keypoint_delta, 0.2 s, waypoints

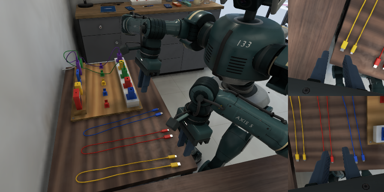R -5 400 563, -18 98 -11, -38 3 92, 24. L 125 485 357, -12 99 -8, -34 3 94, 28. Base. Camera 614, 0 62 79, 100 0 0

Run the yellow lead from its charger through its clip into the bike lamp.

R515534518527505516533504518 L469539510531502514523503512 B500500500
